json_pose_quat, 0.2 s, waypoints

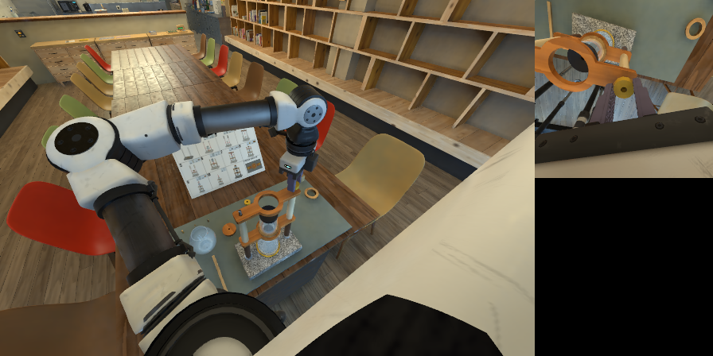R 499 -295 1075, 0 0 -100, 43 -90 0, 27. Base. Head -32 46. Camera 238 -43 1465, 59 -37 -72, -53 -85 0
{"arm": {"position": [0.499, -0.295, 1.075], "rotation": [0.001, -0.975, -0.221, 0.002], "gripper": 0.027}, "base": [0.000, 0.000, 0.000], "head": [-0.557, 0.806]}

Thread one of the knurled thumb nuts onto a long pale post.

{"arm": {"position": [0.499, -0.295, 1.068], "rotation": [0.000, -0.975, -0.221, 0.002], "gripper": 0.000}}
